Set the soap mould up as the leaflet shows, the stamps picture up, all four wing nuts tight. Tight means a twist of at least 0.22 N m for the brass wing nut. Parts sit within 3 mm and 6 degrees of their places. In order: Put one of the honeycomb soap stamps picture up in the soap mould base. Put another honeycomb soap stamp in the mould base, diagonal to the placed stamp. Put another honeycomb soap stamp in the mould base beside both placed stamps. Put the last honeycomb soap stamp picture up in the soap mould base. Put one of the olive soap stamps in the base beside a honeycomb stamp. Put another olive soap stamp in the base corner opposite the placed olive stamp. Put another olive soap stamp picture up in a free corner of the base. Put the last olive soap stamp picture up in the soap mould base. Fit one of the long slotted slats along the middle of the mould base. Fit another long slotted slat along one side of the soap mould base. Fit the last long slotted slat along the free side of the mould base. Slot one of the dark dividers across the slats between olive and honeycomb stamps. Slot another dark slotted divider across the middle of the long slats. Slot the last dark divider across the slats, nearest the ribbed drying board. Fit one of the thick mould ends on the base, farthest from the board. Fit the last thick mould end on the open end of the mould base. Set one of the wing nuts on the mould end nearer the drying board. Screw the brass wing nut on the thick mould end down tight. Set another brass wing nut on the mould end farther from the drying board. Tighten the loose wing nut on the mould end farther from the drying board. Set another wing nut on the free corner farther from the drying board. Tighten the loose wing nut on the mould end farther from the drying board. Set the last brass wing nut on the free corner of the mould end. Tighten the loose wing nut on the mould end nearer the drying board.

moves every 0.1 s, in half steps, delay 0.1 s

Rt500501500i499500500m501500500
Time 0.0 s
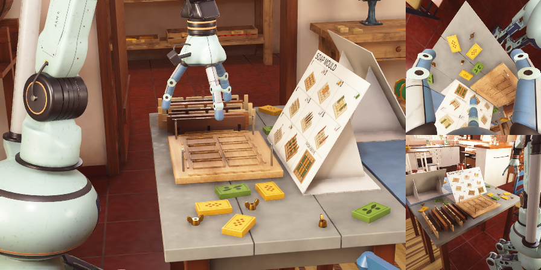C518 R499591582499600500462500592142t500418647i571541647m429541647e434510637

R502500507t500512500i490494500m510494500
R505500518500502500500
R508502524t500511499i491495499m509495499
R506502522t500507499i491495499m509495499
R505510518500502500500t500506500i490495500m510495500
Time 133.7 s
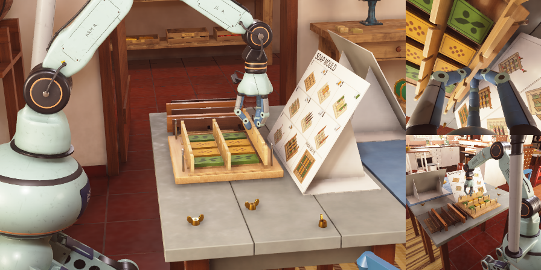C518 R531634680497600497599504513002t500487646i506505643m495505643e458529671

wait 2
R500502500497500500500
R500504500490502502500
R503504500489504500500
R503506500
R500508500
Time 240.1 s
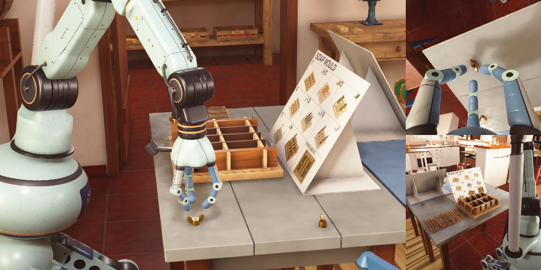C518 R492643571500600500568500574030t500477646i520512646m480512647e448530627

hold
R500500500
hold
hold
R501506501
R501514501500502500500
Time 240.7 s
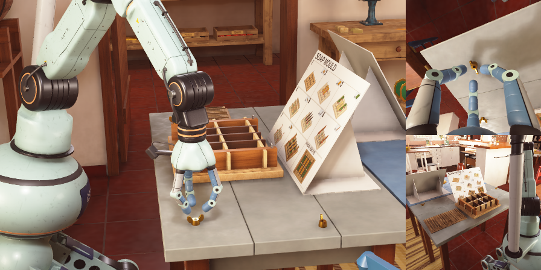C518 R492644571500600500568500574030t500477646i520512646m480512647e448530626

R500520500
R499522501
R499522501
R500520500
R500518500
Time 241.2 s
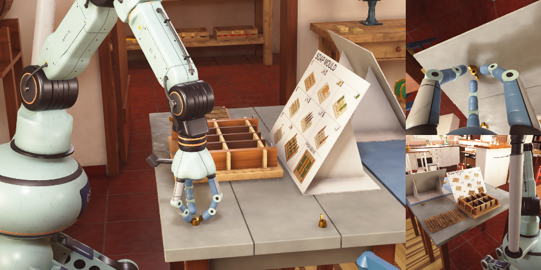C518 R492649571500600500568500573030t500477646i520512646m480512647e450532625

R500514500m501500500
R500510500t500503499i495497498m506497498
R500506500t500504501i496498500m505497500
Ri496498500
Rt500503501i498498501m503498501
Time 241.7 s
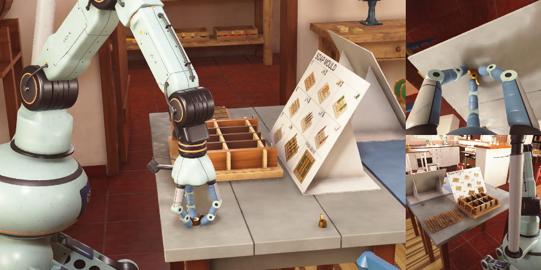C518 R492652571500600500568500573023t500480646i517510646m484509646e451534624

Rt500505500i497498500m504498500
Rt500506500i496498500m505497500
Rt500506500i496498500m505497500
Rt500505500i501500500m505497500
Rt500502498i497498498m503498498
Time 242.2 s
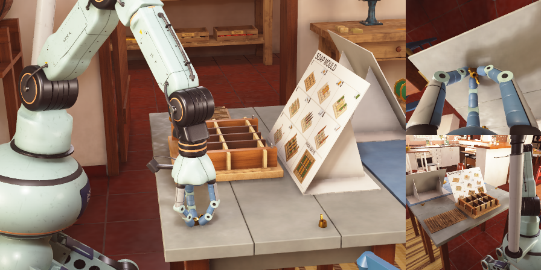C518 R493652571500600500568500573014t500486647i514508647m488507647e451533624

Rt500506496i491495495m509495495
Rt500510494i484491491m514493491
Rt500512494i483491491m515492491
Rt500511495
hold
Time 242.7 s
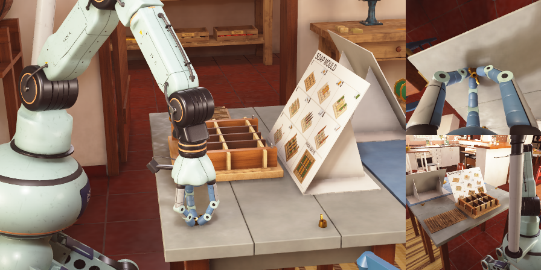C518 R492652571500600500568500573010t500488646i513508646m489505646e451534624

Rm515493491
hold
R500496500
R500478500
R500456503
R499440510500496500500
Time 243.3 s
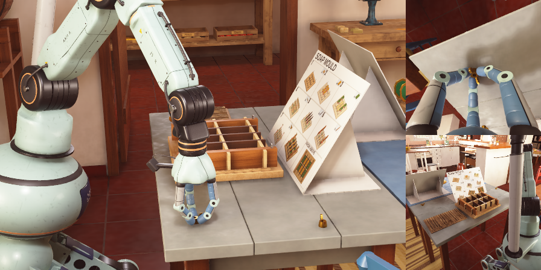C518 R493650571500600500568500573010t500488646i513508646m489506646e450533625

R498432517500492500500
R496434527500492500500
R494442536501492501500i485491491m515494491
R494448547501490501500
R492456558500488500500
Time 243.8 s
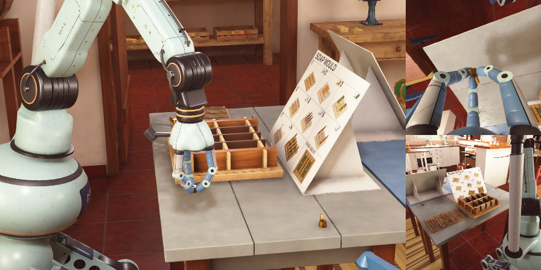C518 R492633577500600500564500577010t500488646i513508646m489506646e444524633

R489466572500488500500
R488474585501486501500
R488484591503486500500
R486490597503484500500
R483496608501482501500
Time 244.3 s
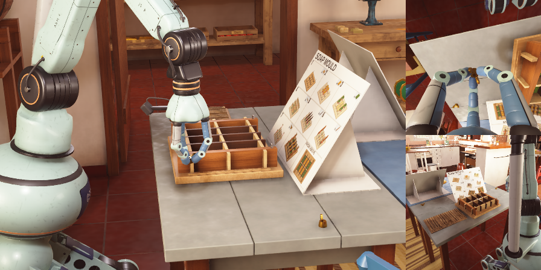C518 R489625597500600500554500584010t500488646i513508646m490506646e435515647

R482500618501482501500
R485502612500486500500m515495492
R487504595503488500500
R488508577503492500500
R492512558501496501500
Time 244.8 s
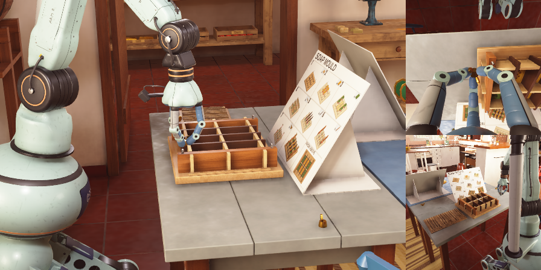C518 R485625626500600499541501591010t500488646i514508646m490506646e424510660

R495514537
R498516517
R497510506
hold
R501500501
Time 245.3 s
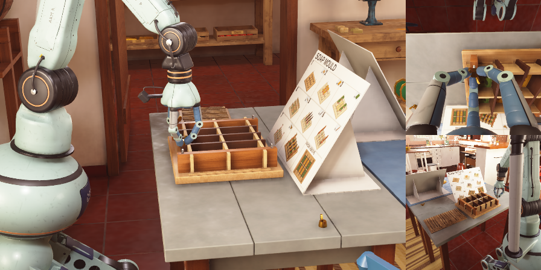C518 R484628635500600500540501592010t500488646i514508646m490506646e423509662

hold
hold
hold
hold
R501500499503500503500
R503502497504500507500
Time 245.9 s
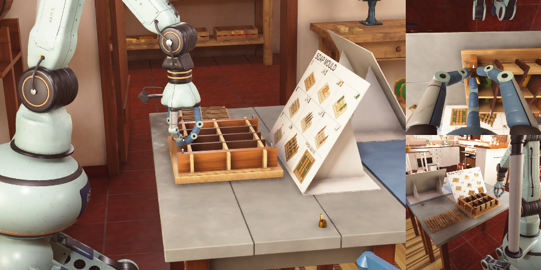C518 R484628636500600500540500592010t500488646i514508646m490506646e423509662

R503506497
R501508499t501510495i483492491m514494492
R500508500
R500508500
R500508500
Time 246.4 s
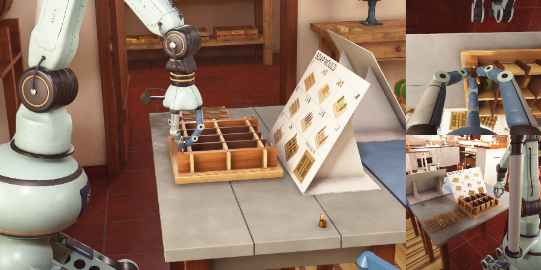C518 R484630635497600502540500592010t500488646i513508646m490506646e426510660

R500508500
R500508500
R500508500
R500510500
R500510500
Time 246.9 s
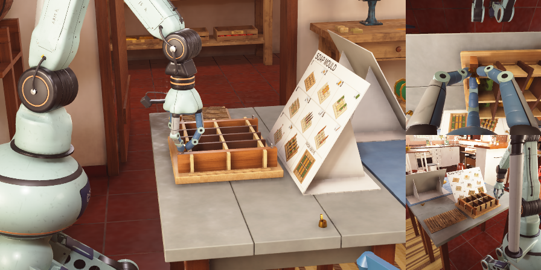C518 R484632635497600502540500592010t500488646i513508646m490506646e427511660

Rt501509495
R500500500
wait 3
Rt501509496i483491490m513495493
hold
Rt501508496i485491491m512495494
Rt500504498i493496496m506498497
Rt500499500i501500500m499500500
Rt500497500i502502500m498501500
Rt500495500i503502500m496502500
Rt500486500i511506500m487507500
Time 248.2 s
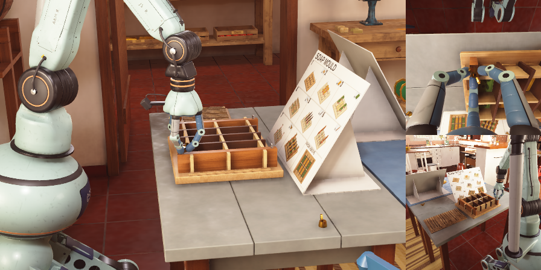C518 R484633635497600502540500592015t500486646i516509647m488507646e428511660

Rt500486500i512507500m486508500
Ri508504500m489506500
Rt500496500i503501500
hold
hold
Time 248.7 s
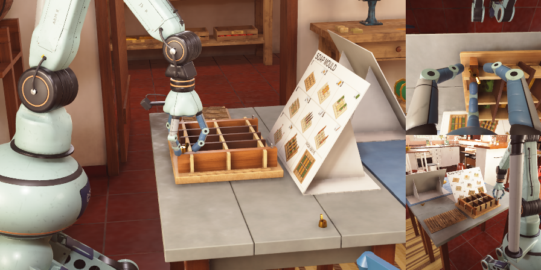C518 R484633635497600502540500592042t500471646i526515647m475515646e428511660

R504496510499500499500i499500500
R508492524497500494500
R497494530497500494500
R480498530498500496500
R481500534t500501500
